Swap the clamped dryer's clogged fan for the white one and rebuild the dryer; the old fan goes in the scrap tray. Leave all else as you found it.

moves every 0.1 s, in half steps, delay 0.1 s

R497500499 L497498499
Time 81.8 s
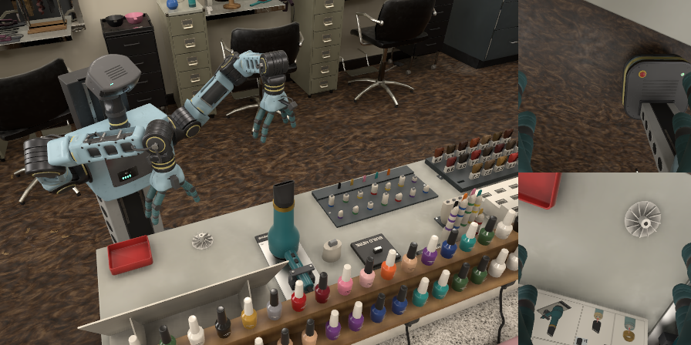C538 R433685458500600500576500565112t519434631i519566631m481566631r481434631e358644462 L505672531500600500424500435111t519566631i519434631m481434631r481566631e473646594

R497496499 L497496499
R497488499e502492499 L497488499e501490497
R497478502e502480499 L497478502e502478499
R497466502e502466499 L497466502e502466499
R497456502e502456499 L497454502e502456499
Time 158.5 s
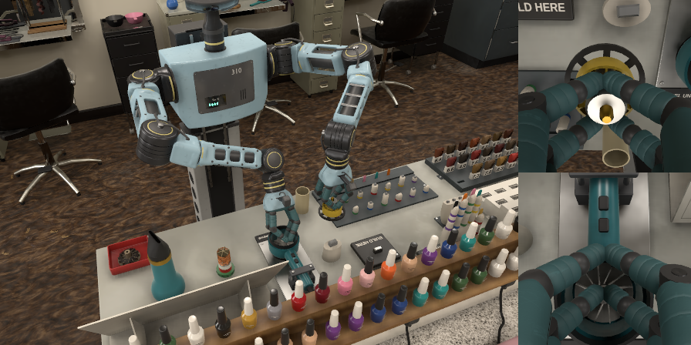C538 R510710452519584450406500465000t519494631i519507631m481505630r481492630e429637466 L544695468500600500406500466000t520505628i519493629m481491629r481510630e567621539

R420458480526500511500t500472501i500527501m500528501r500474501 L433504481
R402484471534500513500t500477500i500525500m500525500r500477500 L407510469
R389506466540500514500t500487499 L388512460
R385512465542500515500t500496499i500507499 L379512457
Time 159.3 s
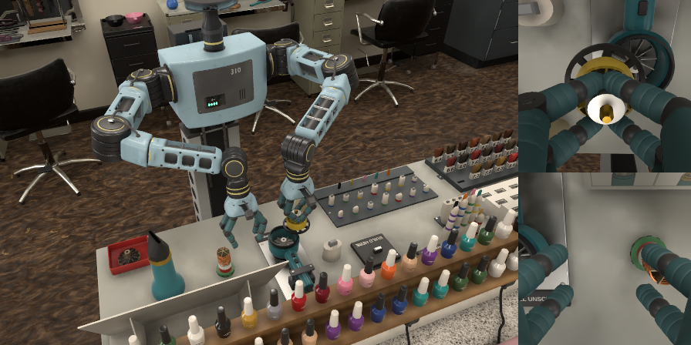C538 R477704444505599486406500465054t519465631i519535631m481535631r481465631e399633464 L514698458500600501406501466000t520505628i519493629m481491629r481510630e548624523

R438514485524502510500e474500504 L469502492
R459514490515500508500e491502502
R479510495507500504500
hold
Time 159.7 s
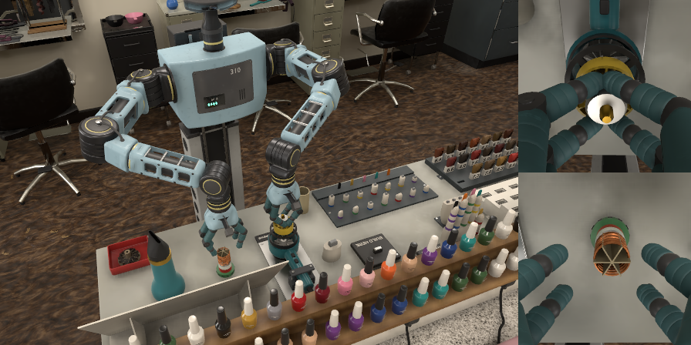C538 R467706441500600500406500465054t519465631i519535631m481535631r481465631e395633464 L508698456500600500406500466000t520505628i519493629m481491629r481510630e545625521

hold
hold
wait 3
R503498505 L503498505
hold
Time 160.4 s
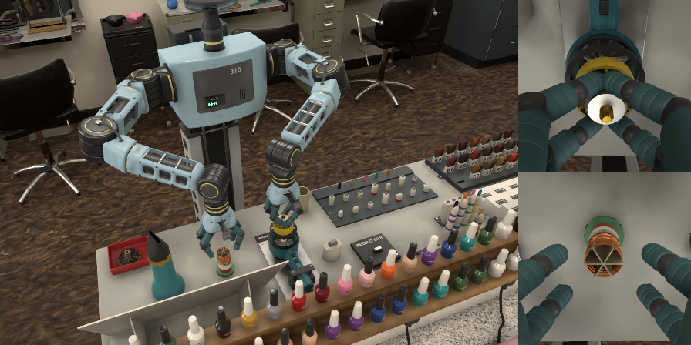C538 R466707441500600500406500466054t519465631i519535631m481535631r481465631e395633464 L508698456500600500406500466000t520505628i519493629m481491629r481510630e545625521

hold
hold
hold
R500514502 L501504504496500499500i500526484m500524486r500471483
R500532502 L501510504492500498500t498488494i500525485m500523487r500472484
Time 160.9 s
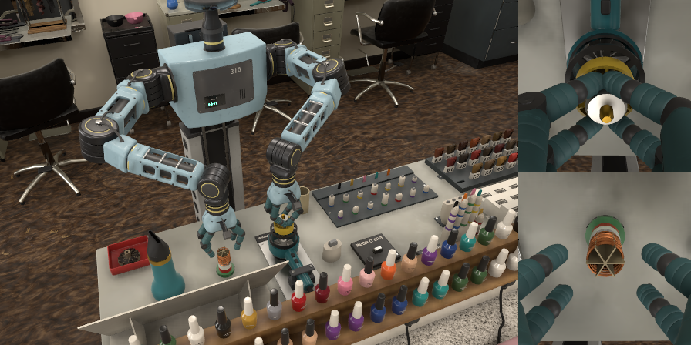C538 R466706441500600500406500466054t519465631i519535631m481535631r481465631e396633464 L509698456500600500406500466000t520505628i519493629m481491629r481510630e545625521

R501560502 L500516506489500495500
R501580504 L500520506487500495500
R499590504 L499518506486500497500t498489494i500524486m500522487r500473485
R499588504 L499516506488500497500
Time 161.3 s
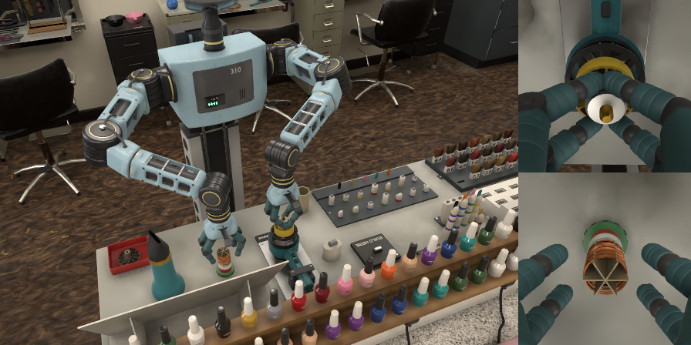C538 R466715441500600501406500466054t519465631i519535631m481535631r481465631e397637464 L509701456502600495406500466000t520505628i519493629m481491629r481510630e547625522

R499570504 L499512506
R499552504t500506500i500494500m500494500r500506500 L499510506496500499500
R500530502t500512500i500488500m500488500r500512500 L499506506498500500500
R500514502t500512500i500488500m500488500r500512500 L500504508
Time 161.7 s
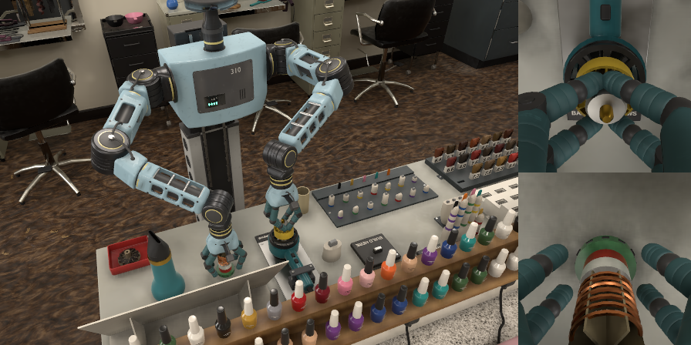C538 R466729441500600501406500466049t519468631i519533631m481533631r481467631e400643464 L508704457504599490406500466000t520505628i519493630m481491629r481510630e548625522

Rt500503499i500496499m500495499r500505499 L500502508m500522488
Rt500507498i500488497m500487497r500512497 L500500508502500500500r500474485
Rt500513495i500479493m500477492r500521492 L499502506504500501500
Rt500515496i500478493m500476492r500523492 L500506502506500501500
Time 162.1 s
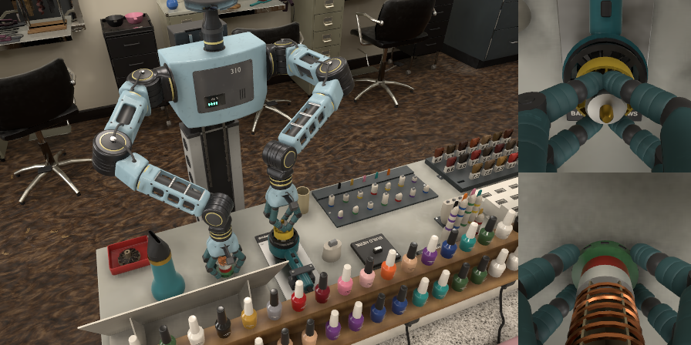C538 R466730441500600500406500466036t519474631i519526631m481527631r481474631e400644464 L508705457504599490406500466000t520505628i519493630m481491629r481510630e548625523

L500510498509500504500
Rt500510497i500484495m500482494r500518494 L503512497513500505500
L503512497513500505500
L503510497511500505500
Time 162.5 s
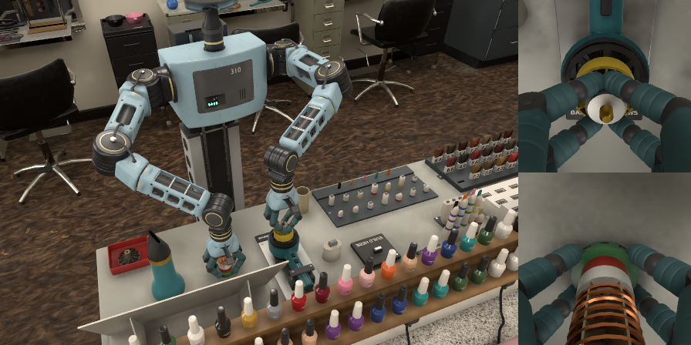C538 R466730441500600500406500466032t519476630i519524630m481525631r481475630e400644464 L509707457502600496406500466000t520505628i519493630m481491629r481510630e546628521

hold
hold
L500500502
hold
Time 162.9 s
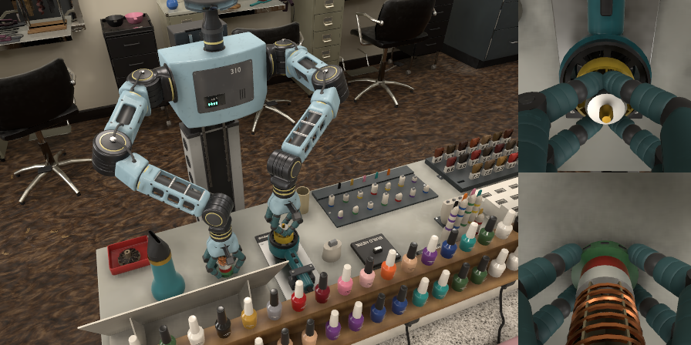C538 R466730441500600500406500466032t519476630i519524630m481525631r481475630e400644464 L509708456500600500406500466000t520505628i519493630m481491629r481510630e545630521

hold
hold
R501482502 Lt499492496i500520489m500519490r500477488
R505466503 L501498502t499502500i500506496m500506496r500491495
R515448508 L501496502t499514503i500490501m500491501r500507500
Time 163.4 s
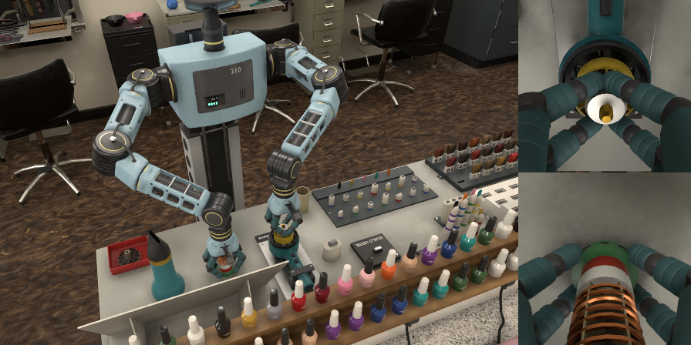C538 R466729441500600500406500466032t519476630i519524630m481525631r481475630e400644464 L509708456500600500406500466000t520505628i519492630m481491629r481511630e545630520

R526440511 L501492502t499518503i500484502m500485502r500513501
R539440516t499511497i501481494m501479493r501520494 L501478504t499519503i500482502m500483502r500514501
R549444520t499513496i501478492m501477491r501523492 L502462509t499511501i500486501r500512501
R556450522t499515496i501476491m501474490r501525491 L508450525t499503500i500495500m500495500r500505500
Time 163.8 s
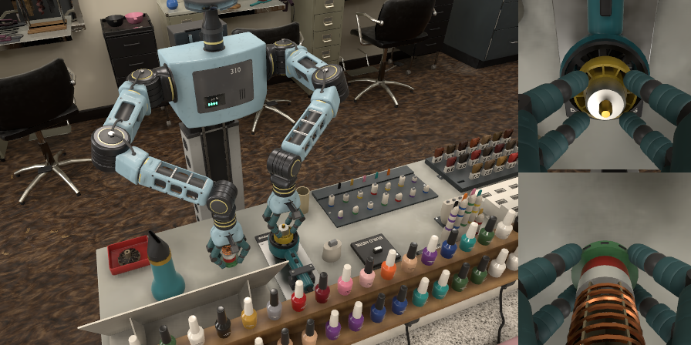C538 R471719442500600500406500466032t519476630i519524630m481525631r481476630e401640464 L509706456500600500406500466029t519524631i519478631m481478631r481522631e545629521

R556454522e549482496 L516448543t499504500i500495500m500495500r500505500
R558454523t499515495i501476491m501474490e552482497 L529466573t500510500i500490500m500489500r500511500
R560454523i501476491m501474490e552480499 L537492598m500490500r500510500
R560454525 L545514616e579476565
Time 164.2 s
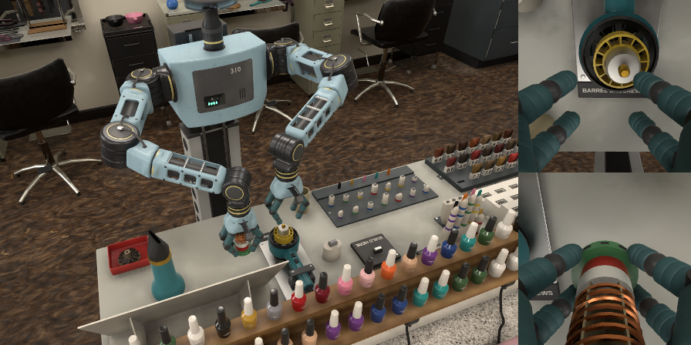C538 R480712446500600500406500466031t519477630i519524630m481525631r481476630e408637463 L512699464500600499406500466045t519531631i519470631m481469631r481531631e551623525

R558454525 L547524625
R558456523 L547528627
R556456522 L545528625
R558454523 L542528613
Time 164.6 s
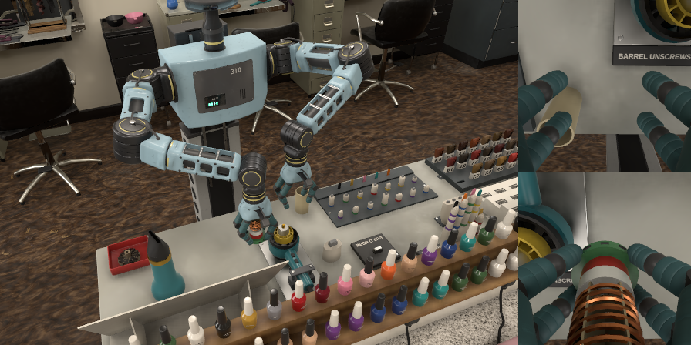C538 R491704449500600500406500466031t519477630i519524630m481525631r481476630e416634463 L520703484500600498406499466055t519536631i519465631m481465631r481536631e565619537

R556454522 L537524600
R558456523 L528520579
R556458522 L519514556
R552474521 L510508533
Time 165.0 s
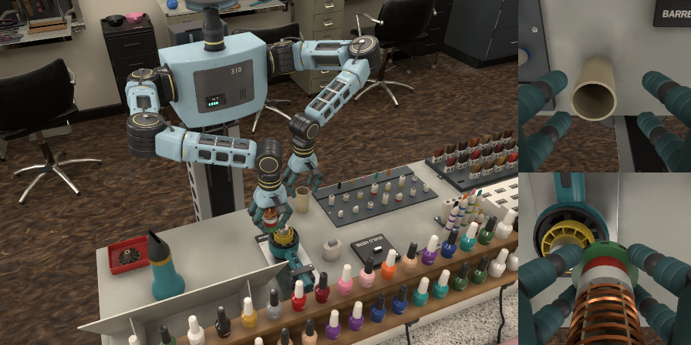C538 R502696454500600500406500466031t519477630i519524630m481525631r481476630e427631465 L526707501500600499406499466055t519536631i519464631m481464631r481536631e575620551

R547492518
R532512512
R518524509
R505520503
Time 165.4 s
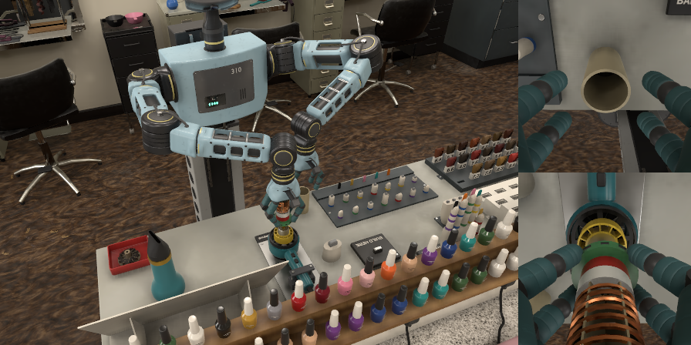C538 R508696456499600500406500466031t519477630i519524630m481525631r481476630e433631467 L527707503500600500406499466055t519536631i519464631m481464631r481536631e576620552

hold
R498502501
hold
hold
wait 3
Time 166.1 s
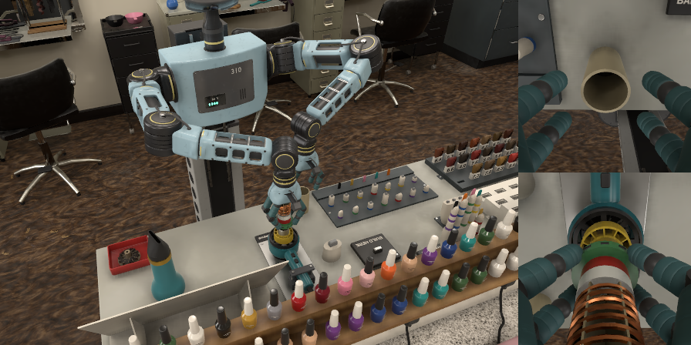C538 R509698456500600500406500466031t519477630i519524630m481525631r481476630e434633468 L527707503500600500406500466055t519536631i519464631m481464631r481536631e576620552

R494498500 L496498499
hold
hold
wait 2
R499508504t499514496i501476491m501475490r501524491 L497518503
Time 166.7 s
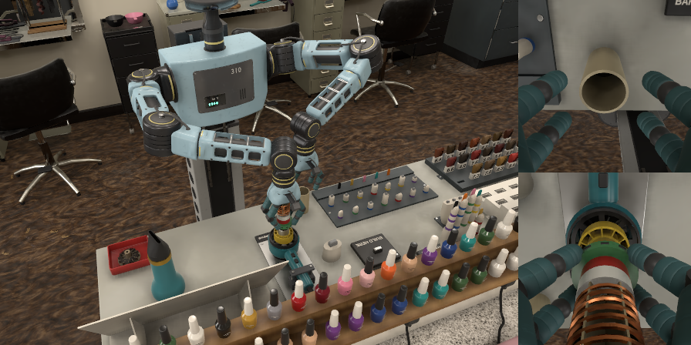C538 R508698456500600500406500466031t519477630i519524630m481525631r481476630e433633467 L526707502500600500406500466055t519536631i519464631m481464631r481536631e576620552

R499518504t499513496i501477492m501476491r501523492 L497538503
R497524503t499512496i501478492m501477491r501522492 L497564503
R498526501i501479492m501477491r501522492 L498578501e490534473
R498526501i501479493m501478492r501521493 L499574504e486532472
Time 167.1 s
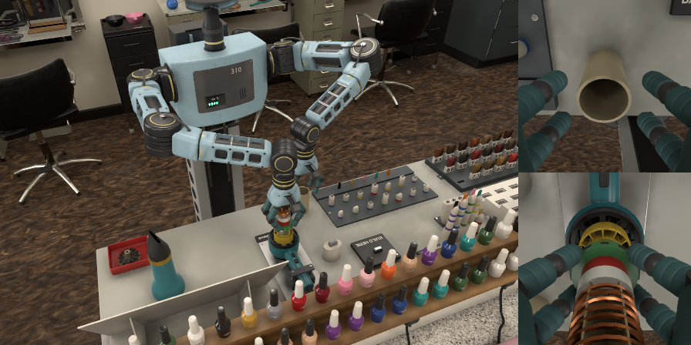C538 R509701456500600500406500466031t519477630i519524630m481525631r481476630e434634468 L526713502500600500406500466055t519536631i519464631m481464631r481536631e575623550

R498526501t500512497i501480493m501478492r501521493 L497558503t500494500i500506500m500506500r500494500
R498526501i501480493m501478492r501521493 L499534504t500488500i500512500m500512500r500488500
R498522501i501480493m501478492r501521493 L498516501t500488500i500512500m500512500r500488500
R498516501i501480493m501479492r501521493 Lt500487500i500513500m500512500r500488500
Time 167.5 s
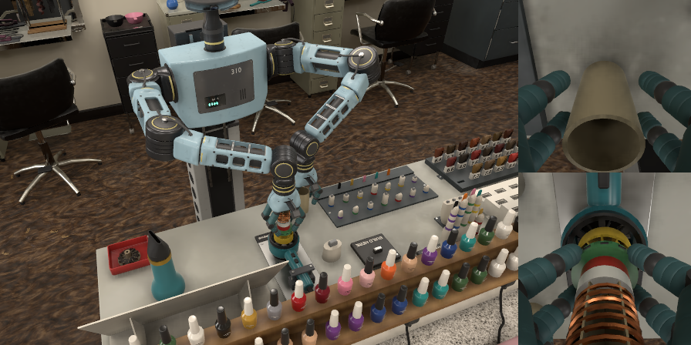C538 R509706456500600500406500466032t519476630i519524630m481525631r481476631e434636468 L526723503500600500406500466046t519531631i519469632m481469631r481532631e574627546

Ri501480493m501479492r501521493 Lt500494500m500509500r500491500
Ri501480493m501479492r501521493 Lt500495498i500508498m500507498r500492498
Ri501480494m501479493r501521493 Lt500491496i500515494m500514495r500485495
Ri501480494m501479493r501521493 L500500502t500485494i500523490m500522491r500478490
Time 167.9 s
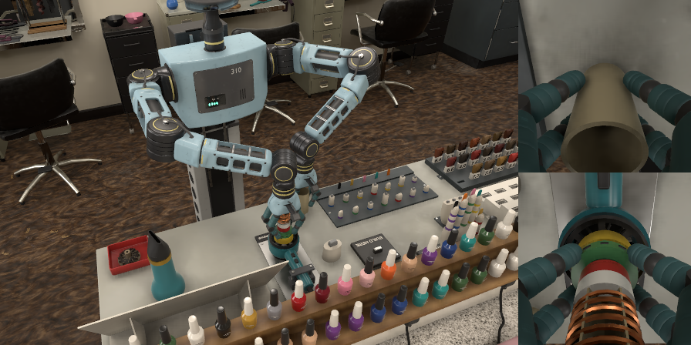C538 R508708456500600500406500466032t519476630i519524630m481524630r481476631e434637468 L526724503500600500406500466026t519521631i519478632m481478631r481522632e573627546

Ri501480494m501479493r501521493 Lr500478491
R498498501i501480493m501479493r501521493
R498496501t499511497i501480493m501479493r501521493
Rt499506499i501490497m501489497r501511497
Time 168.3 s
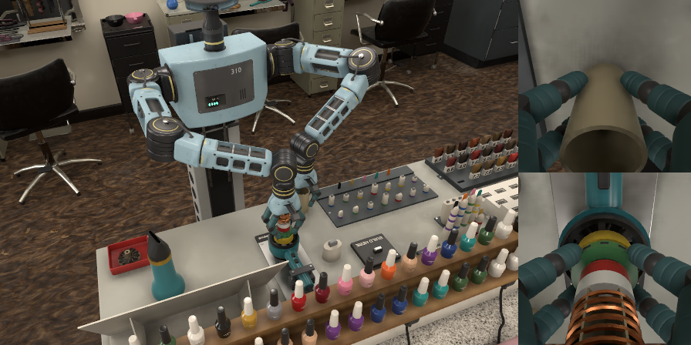C538 R508708456500600500406500466032t519476630i519524630m481524631r481476631e434637468 L526724503500600500406500466023t519519630i519480631m481479631r481521631e574627546

R498496501t500501500i500500501m500500499r500501500
R498496501t500498500i500502500m500502500r500498500
Rt500496500i500504500m500504500r500496500
R498488501t500491500i500509499m500508500r500491500 L498490501
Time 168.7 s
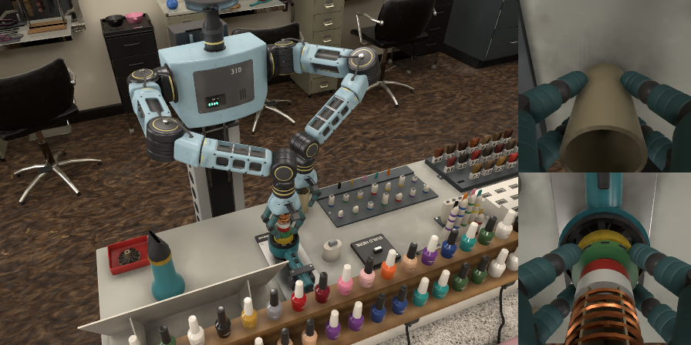C538 R508707456500600500406500466036t519475631i519526631m481527631r481474631e434637468 L526724503500600500406500466023t519519630i519480631m481479631r481521631e574627546

R498470501t500490500i500510500m500510500r500490500 L496474499
R498440501i500507500m500507500r500493500 L492448490
R498408501t499497500i500503500m500503500r500497500 L488424474
R492386500 L479406453
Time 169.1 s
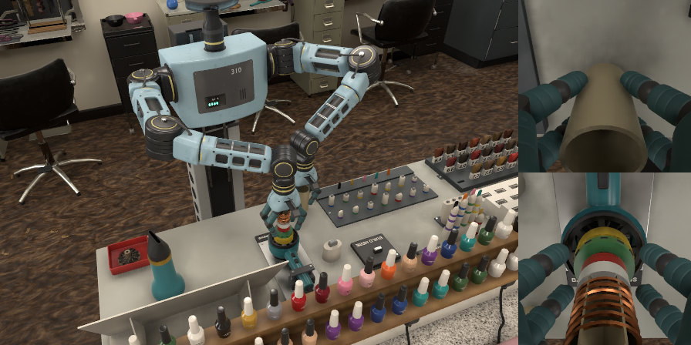C538 R508703456500600500406500466053t519465631i519535631m481535631r481465631e433635468 L526721502500600500406500465023t519519630i519480631m481479631r481521631e574626547

R481378495500498500500 L473400434
R454394486500494500500t500498500i500502500m500502500r500498500 L466398421
R420424474500490500500 L464398415
R388454462502486500500 L464398415
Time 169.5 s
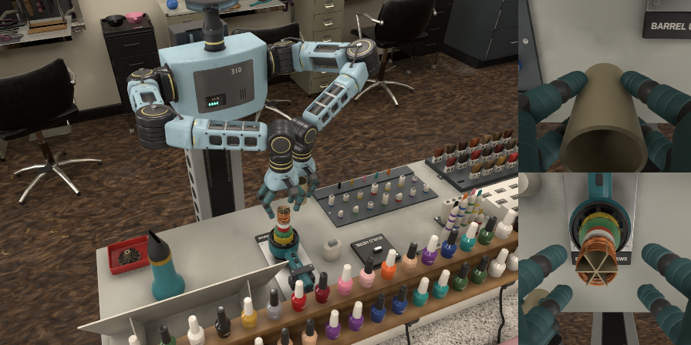C538 R506684455500600500406500465055t518464631i519535631m481535631r481465631e430626466 L523705492500600500406500466023t519519630i519480631m481479631r481521631e571620544

R371474455502484500500e386488484 L464398415
R363484454501482502500e380490493 L463398417
R361488453500482502500 L463398417
R361490453500482502500 L465402419
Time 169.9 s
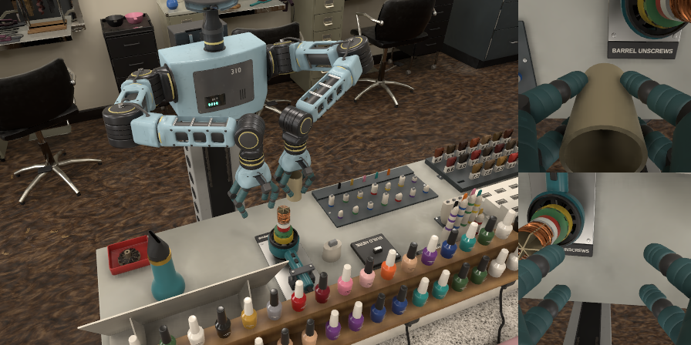C538 R487678448501600500410501457058t518463631i519537631m481537631r481463631e411623464 L517688478500600500406500466023t519519630i519480631m481479631r481521631e563614536

R361490453500484502500 L468404422
R361492453501484502500 L470418429
R361490453501482502500 L474440438
R363490454501482502500 L479476452
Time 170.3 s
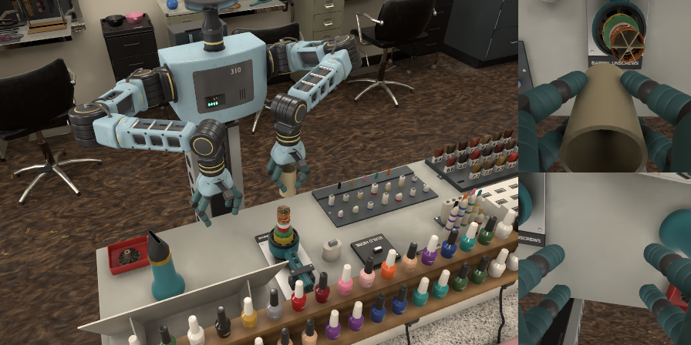C538 R463676440501600499415500448058t518463631i519537631m481537631r481463631e391624466 L511672464500600500406500465023t519519630i519480631m481479631r481521631e552611529

R363490454500482502500 L488516466t499488496m501522491
R372492458500484502500 L494542482
R384492461500486502500 L500550492e489518487
R410498471500488502500 L500538500
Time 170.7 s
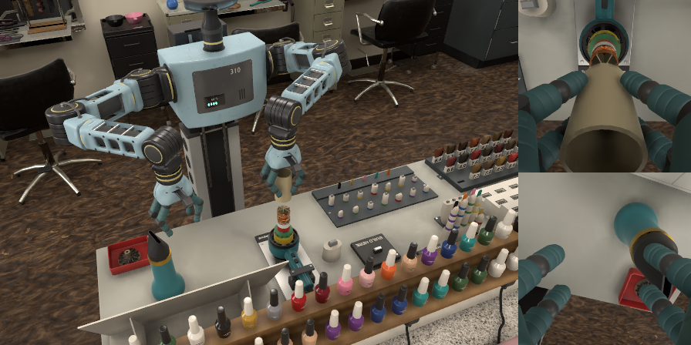C538 R441674431501600500420500439058t518463631i519537631m481537631r481463631e375625472 L508671456500600500406500466023t519519630i519480631m481479630r481521631e545613524

R439510481 L503522503
R465514491500496502500
hold
R496504501 L501498502
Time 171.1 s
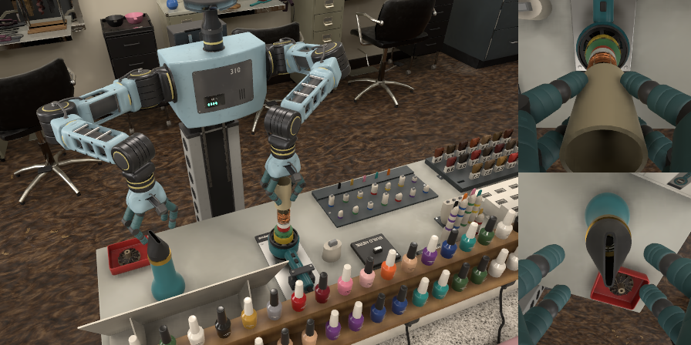C538 R428675427500600500424500435058t518463631i519537631m481537631r481463631e369627476 L508677456500600500406500466023t519519630i519480631m481479631r481521631e545614523

hold
hold
hold
hold
hold
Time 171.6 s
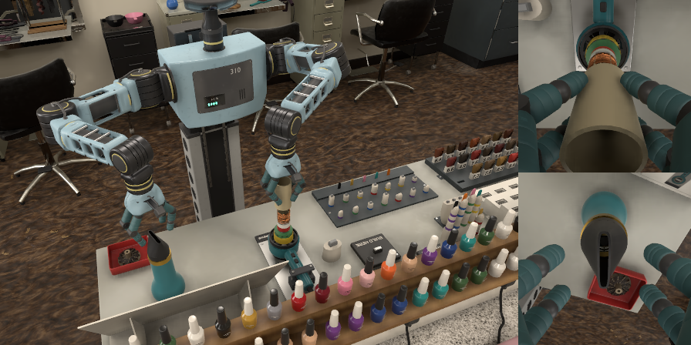C538 R427676427500600500424500435058t518463631i519537631m481537631r481463631e369627476 L508676456500600500406500466023t519519630i519480631m481479631r481521631e545614523

R503498503 L503498505
R505498503
L503498505
hold
hold
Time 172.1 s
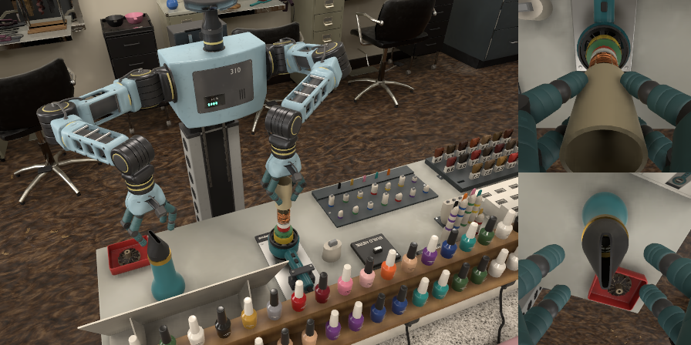C538 R428676427500600500424500435058t518463631i519537631m481537631r481463631e369627476 L508676456500600500406500466023t519519630i519480631m481479631r481521631e545614524

L501500504
hold
Lm501522491r501478491
R499512504500502500500 L501508502
R499530504500504500500 L501518502
R497560503 L501530502
R500584502e500514500 L501536502
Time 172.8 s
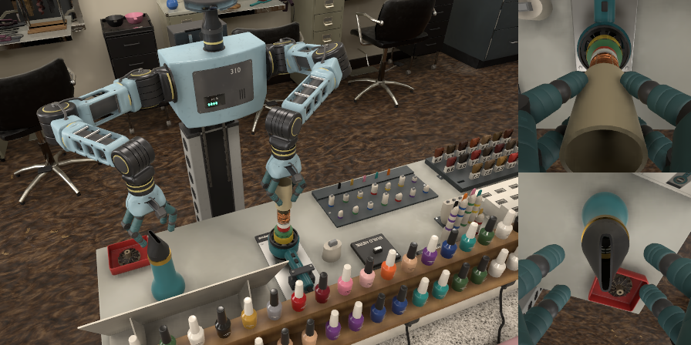C538 R428678427500600500423500436058t518463631i519537631m481537631r481463631e369628476 L509678456500600500406500466023t519519630i519480631m481479631r481521631e545614523

R500598502 L501546502
R500598502 L501556502
R501580504 L501562504
R501560504t500505500i500495500m500495500r500505500 L501564504
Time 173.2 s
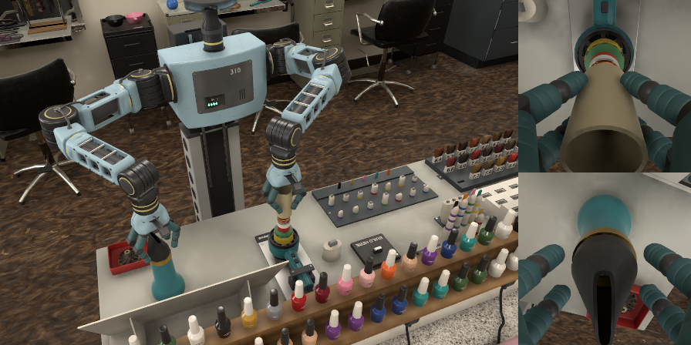C538 R427693427500600500423500436058t518463631i519537631m481537631r481463631e369631476 L509685456500600500406500466023t519519630i519480631m481479631r481521631e546618523

R501536504t500512500i500488500m500488500r500512500 L501556504
Rt500512500i500488500m500488500r500512500 L501548504
R501504502t500512500i500488500m500488500r500512500 L501538502
Rt500501500i500497500m500497500r500503500 L501530502
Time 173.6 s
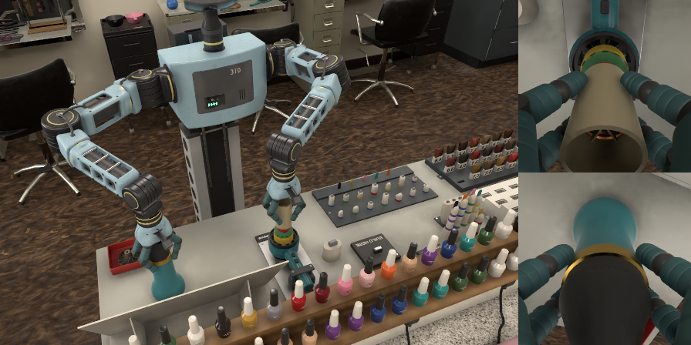C538 R427701427500600500423500436042t518472631i519529631m481529631r481471631e369633475 L509695456500600500406500466023t519519630i519480631m481479631r481521631e545623522

Rt500506498i500488497m500488497r500511497 L501520502
Rt500512496i500479493m500479493r500519493
Rt500514496i500477493m500477493r500521493
Rt500509498i500485496m500485496r500514496
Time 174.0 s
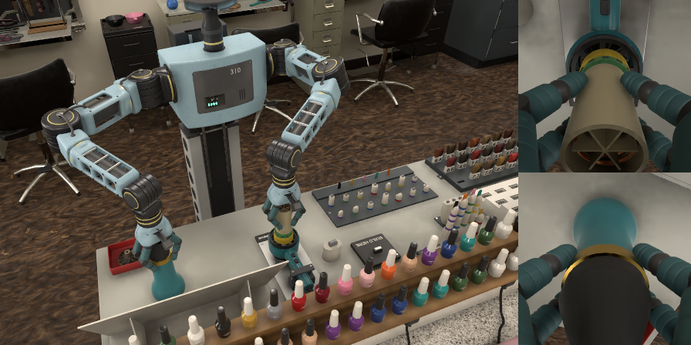C538 R427702427500600500423500436039t519473630i519528631m481528631r481473631e370633475 L509699456500600500406500466023t519519630i519480631m481479630r481521631e545625521

Rt500508498i500486496m500486496
Lt499489497i501521492m501522491r501478491
R501490502500498500500t500509498i500485496m500485496r500515496 Lt500494498i501512496m500512496r501487496
R503474503500494500500t500511497i500482495m500483495r500517495 Lt500499500i500501500m500501500r500499500
R516452508500486500500t500512497i500480494m500480494r500520494 L501500502t500502500i500498500m500498500r500502500
R541430516500478500500t499513497i500479494m500479494r500521494 Lt500504500i500496500m500496500r500504500
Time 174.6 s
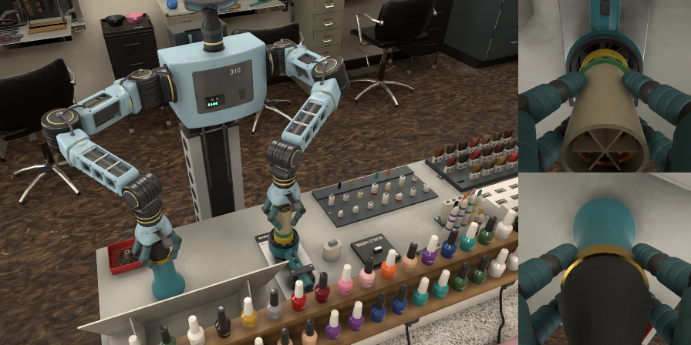C538 R428700427500600500424500435038t519473630i519527631m481527631r481473631e370633475 L509699456500600500406500466025t519520631i519479631m481478631r481522631e545625521

R569418528500472500500 L501492504t500509500i500491500m500491500r500509500
R592416535500468500500 L501474504t500514500i500487500m500486500r500513500
R605420541500468500500 L501446504t500511500i500490500m500490500r500510500
R613422545500468500500e570470466 L503416505t500505500m500495500r500505500
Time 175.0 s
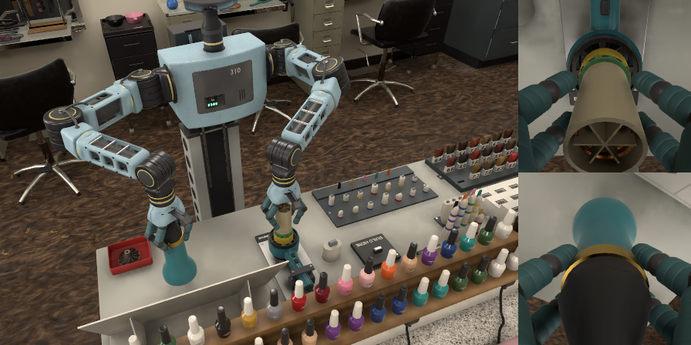C538 R439687431500600500436500423038t519473630i519527631m481527631r481473631e373630473 L509697456500600500406500466046t519531631i519469631m481468631r481531631e545624521

R615424545500468500500e578464468 L512400509500500500500i500498500
R615424545500468500500 L536402519
R615426545500468500500 L564422534
R615424543500468498500 L594448546
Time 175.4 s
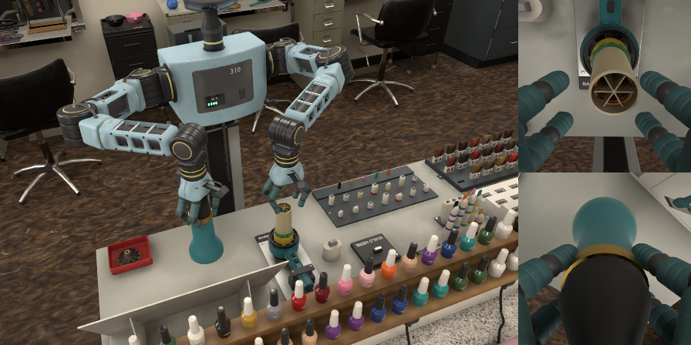C538 R461673439500600500453500412038t519473630i519527631m481527631r481473631e390623466 L513680458500600499406500466051t519534631i519466631m481466631r481534631e550615526

R615424545500468498500 L612470557
R615424545500468498500 L623484562
R615426545500468500500 L626490564e572492574
R613426545500468500500 L627492562502500499500
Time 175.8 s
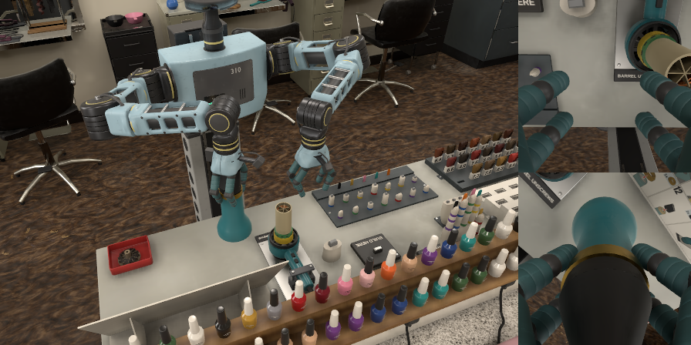C538 R478662445500600500468500405038t519473630i519527631m481527631r481473631e402618465 L530676466500600499406499466051t519534631i519466631m481466631r481534631e561613534

R613426545500468500500 L621492561
R611426544499468498500 L610492556
R603438540499468498500 L591494547
R588462536499468498500 L567496535
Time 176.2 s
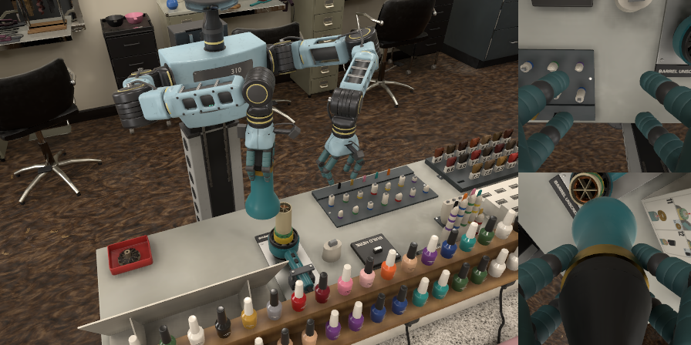C538 R499648453500600500489500401038t519473630i519527631m481527631r481473631e426611469 L552675477500600500406500466051t519534631i519466631m481466631r481534631e573613550

R566500527500468500500 L542498523
R541550516500466500500 L520498511
R520590509500464498500
R505620503499462498500e494550482
